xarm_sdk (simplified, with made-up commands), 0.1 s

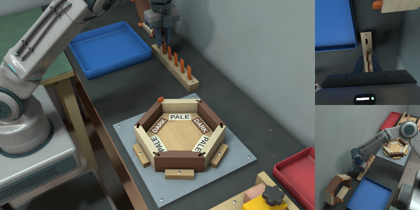R 593 96 68, 0 0 -100, 100 -7 0, 24. Camera 117 -742 654, 34 65 -68, 86 -51 -7
arm.set_servo_cartesian([593.2, 96.1, 67.8, -180.0, -0.2, 85.8])
arm.set_gripper_position(184)

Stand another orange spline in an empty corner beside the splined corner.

arm.set_servo_cartesian([593.3, 96.1, 67.7, -180.0, -0.2, 85.8])
arm.set_gripper_position(0)
